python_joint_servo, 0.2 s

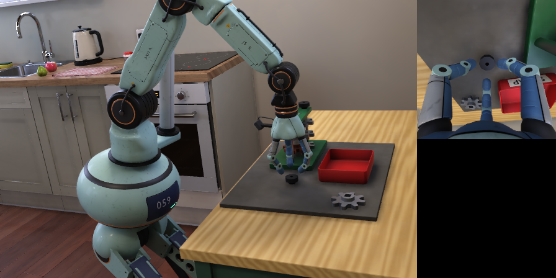R joints -16 19 110 -4 41 -43, 417 125 63, 0 0 -100, 47 88 0, 44, tips 0 -30 146, 26 15 146, -26 15 147. Torso joints 161. Base. Camera 1054 -973 587, -61 73 -31, 79 60 -12
arm.servo_j([-0.278, 0.333, 1.915, -0.076, 0.708, -0.752])
arm.gripper.move(0.044)
arm.move_thumb(0.000, -0.030, 0.146)
arm.move_index(0.026, 0.015, 0.146)
arm.move_middle(-0.026, 0.015, 0.147)
torso.move(0.161)
base.move(0.000, 0.000, 0.000)

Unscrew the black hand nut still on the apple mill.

arm.servo_j([-0.288, 0.261, 1.886, -0.071, 0.810, -0.725])
arm.move_thumb(0.000, -0.031, 0.146)
arm.move_middle(-0.026, 0.016, 0.147)
